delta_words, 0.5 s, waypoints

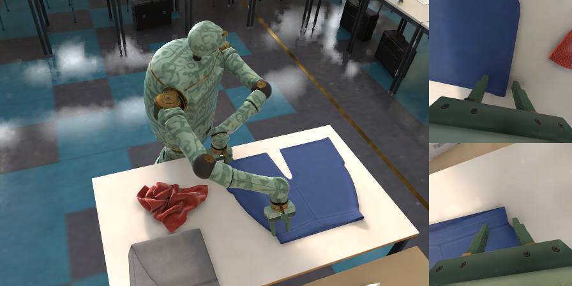R 316 1315 853, 15 95 -28, -95 6 -32, 51. L 74 1325 1191, 5 100 2, -95 5 -31, 51. Base. Camera 2150, 3 70 71, 100 -4 0

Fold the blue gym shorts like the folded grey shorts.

R down 14 L down 11 B500500500
